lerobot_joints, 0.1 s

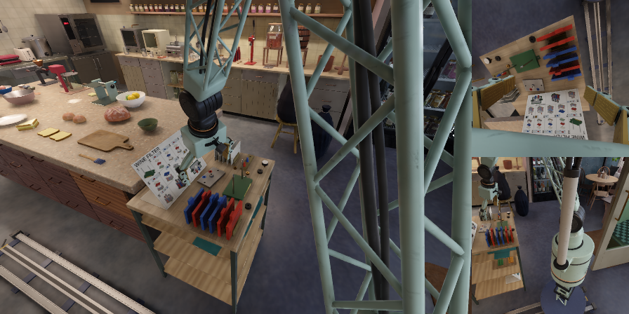R joints -13 21 127 -20 16 6, 682 122 1148, 31 -2 -95, -40 90 -15, 176. Torso joints 222. Base. Head -16 37. Camera 63 186 1666, 77 -23 -60, -28 -96 0
{"j1.pos": -13.3, "j2.pos": 20.7, "j3.pos": 126.8, "j4.pos": -19.7, "j5.pos": 16.1, "j6.pos": 6.4, "grip.pos": 100, "t1.pos": 221.8, "forward.pos": 0.0, "left.pos": 0.0, "turn_left.pos": 0.0, "pan.pos": -16.4, "tilt.pos": 36.8}

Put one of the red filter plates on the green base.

{"j1.pos": -12.0, "j2.pos": 22.1, "j3.pos": 131.4, "j4.pos": -25.7, "j5.pos": 4.3, "j6.pos": 5.0, "grip.pos": 100, "t1.pos": 221.8, "forward.pos": -0.1, "left.pos": 0.0, "turn_left.pos": 0.0, "pan.pos": -16.3, "tilt.pos": 36.9}
